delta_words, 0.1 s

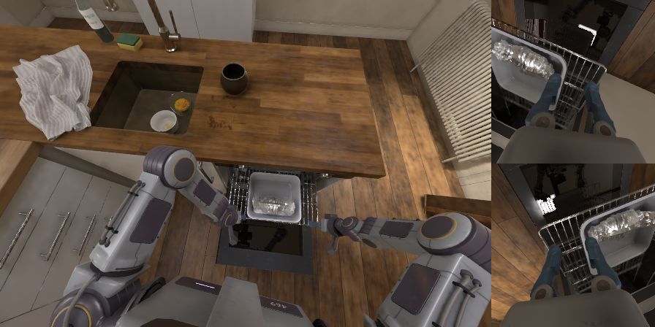R 309 752 10, -28 96 8, -95 -29 10, 36. L -34 751 41, 29 96 4, -96 29 6, 36. Base. Camera 1439, 0 93 36, 100 0 0

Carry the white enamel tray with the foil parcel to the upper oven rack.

done
